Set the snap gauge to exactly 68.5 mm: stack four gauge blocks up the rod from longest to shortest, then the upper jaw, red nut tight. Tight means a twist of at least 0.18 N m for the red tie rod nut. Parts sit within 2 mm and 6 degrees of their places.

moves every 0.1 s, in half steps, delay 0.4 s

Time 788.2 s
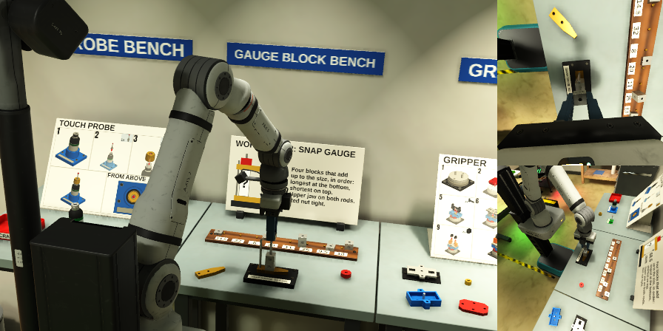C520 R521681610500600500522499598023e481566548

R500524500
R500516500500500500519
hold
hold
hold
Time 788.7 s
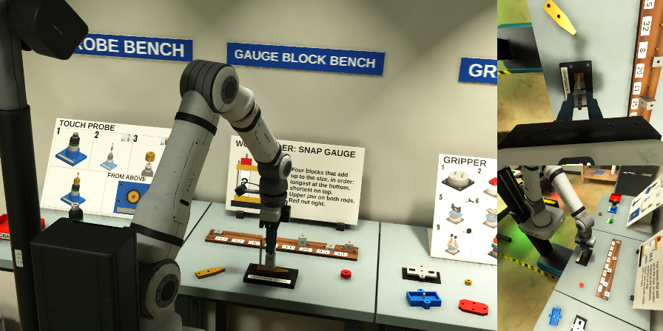C520 R521690610500600500522500598023e484569552

R499500498
hold
hold
hold
R500484500
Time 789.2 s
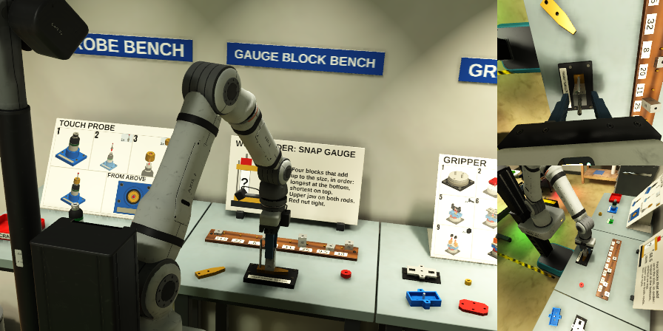C520 R521692610500600500522500598042e485570553

R500466500
R500438500
R506422504
R527432521500502500500
R551460541500504500500
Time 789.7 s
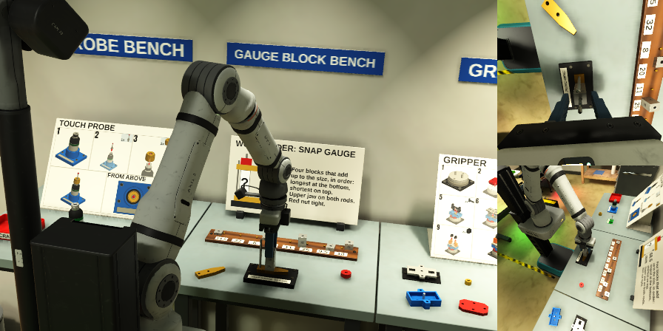C520 R521690610500600500522500598042e485569553

R569496557500506500500
R578516564500506500500
R578524564500506500500
R579526566500506500500
R581526565500506500500
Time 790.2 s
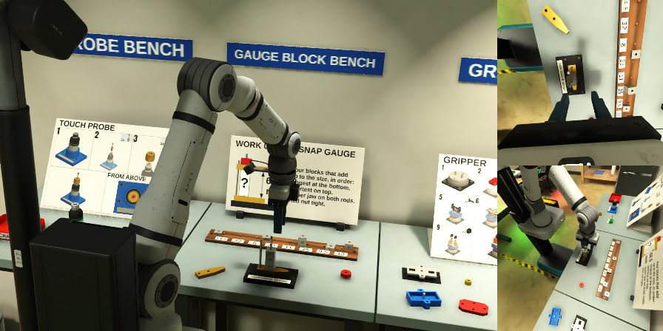C520 R529676616500600501523499597042e483567549

R580526563502504499500
R578530562502504499500
R575536561502506499500
R563552553502506499500
R547564538501506497500
